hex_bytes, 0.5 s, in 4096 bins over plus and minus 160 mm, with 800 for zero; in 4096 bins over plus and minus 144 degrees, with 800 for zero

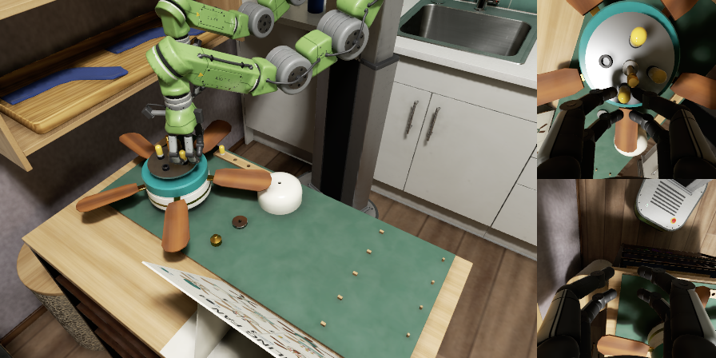R -268 648 1085, 0 100 0, 89 0 -45, 31, tips 18 -24 146, 18 23 146, -18 23 146, -18 -23 146. L -211 627 746, 0 100 0, 14 0 99, 20, tips 19 15 144, 18 -21 146, -18 -11 145, -18 12 145. Base. Camera 786, -2 69 72, 100 3 0

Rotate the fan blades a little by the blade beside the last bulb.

800800800800800800C0980080080080080080080080080080080080071080F7237FF800873CD18008448168007F08088007C780E80083980C800800800
